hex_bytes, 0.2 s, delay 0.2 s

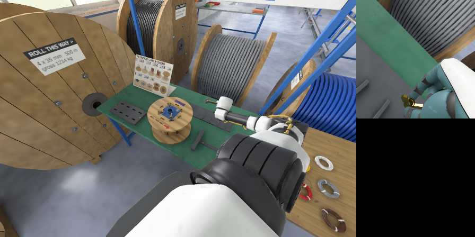R 283 666 595, 0 100 2, 33 -2 95, 5, tips 15 32 124, 16 59 126, 7 44 67, -10 42 59, -22 40 54. Base. Head -41 51. Camera 1546, 0 78 63, 100 0 0

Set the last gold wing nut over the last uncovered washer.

9FE77F6B67E48076C9FFF80080080080080080080080080080080080080C80080B800800800800800
